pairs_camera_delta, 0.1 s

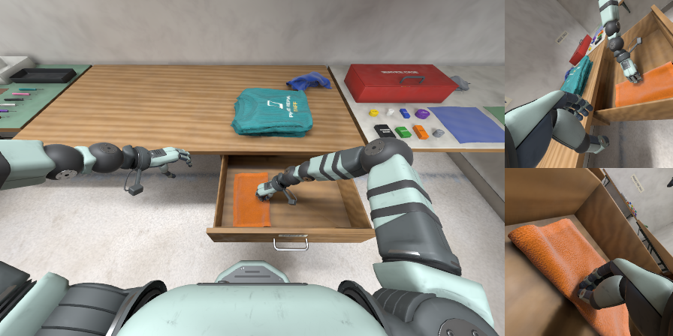R 52 138 769, 0 57 82, -100 -1 0, 0, tips 13 34 103, 18 46 105, 3 47 105, -11 42 102. L -233 5 563, 13 46 88, -74 63 -22, 48, tips 12 -9 104, 18 -69 105, 3 -69 105, -11 -71 102. Base. Head 0 55. Camera 1368, 0 -57 -82

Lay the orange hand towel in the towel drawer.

R: position x=+1 y=-2 z=-4 rotation rx=+0.0 ry=+0.1 rz=+0.0 grip=+2 thumb thumb_x=+0 thumb_y=-2 thumb_z=+1 index index_x=+0 index_y=+1 index_z=+0 middle middle_x=+0 middle_y=+0 middle_z=+0 ring ring_x=+0 ring_y=-1 ring_z=+0 | L: position x=+0 y=+0 z=+0 grip=+1 thumb thumb_x=+0 thumb_y=+0 thumb_z=+0 index index_x=+0 index_y=+0 index_z=+0 middle middle_x=+0 middle_y=+1 middle_z=+0 ring ring_x=+0 ring_y=+0 ring_z=+0 | base forward=+0 left=+0 turn_left=+0.0 | head pan=+0.0 tilt=-0.1
